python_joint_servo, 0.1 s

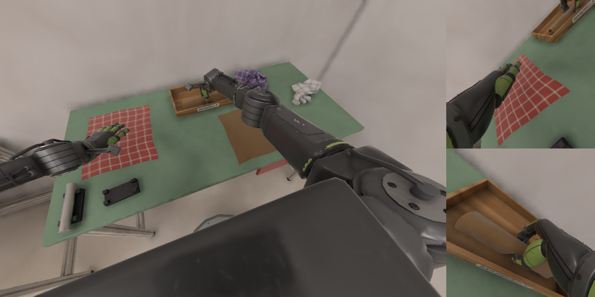R joints 72 4 -77 18 59 -36 21, 749 -160 876, 9 1 -100, 100 1 9, 27, tips 15 22 125, 24 64 126, 5 65 127, -10 43 56, -22 42 51. L joints 99 62 -123 119 32 -45 78, 494 242 946, 14 0 -99, -98 16 -14, 30, tips 55 -104 74, 27 -143 97, 4 -153 101, -18 -145 97, -40 -123 85. Torso joints 474. Base. Head -20 58. Camera 91 -22 1428, 49 -18 -85, -34 -94 0
right.servo_j([1.257, 0.077, -1.336, 0.310, 1.028, -0.628, 0.374])
right.gripper.move(0.027)
right.move_thumb(0.015, 0.022, 0.125)
right.move_index(0.024, 0.064, 0.126)
right.move_middle(0.005, 0.065, 0.127)
right.move_ring(-0.010, 0.043, 0.056)
right.move_little(-0.022, 0.042, 0.051)
left.servo_j([1.732, 1.075, -2.145, 2.078, 0.560, -0.791, 1.354])
left.gripper.move(0.030)
left.move_thumb(0.055, -0.104, 0.074)
left.move_index(0.027, -0.143, 0.097)
left.move_middle(0.004, -0.153, 0.101)
left.move_ring(-0.018, -0.145, 0.097)
left.move_little(-0.040, -0.123, 0.085)
torso.move(0.474)
base.move(0.000, 0.000, 0.000)
head.move(-0.348, 1.012)

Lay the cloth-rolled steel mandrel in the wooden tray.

right.servo_j([1.259, 0.072, -1.332, 0.300, 1.031, -0.627, 0.365])
right.gripper.move(0.013)
right.move_thumb(0.018, 0.057, 0.114)
right.move_index(0.022, 0.048, 0.121)
right.move_middle(0.005, 0.048, 0.119)
right.move_ring(-0.010, 0.042, 0.056)
right.move_little(-0.021, 0.041, 0.052)
left.servo_j([1.732, 1.076, -2.145, 2.079, 0.559, -0.791, 1.354])
left.move_thumb(0.056, -0.104, 0.075)
left.move_index(0.027, -0.144, 0.097)
left.move_middle(0.004, -0.154, 0.101)
left.move_little(-0.040, -0.123, 0.086)
head.move(-0.347, 1.012)
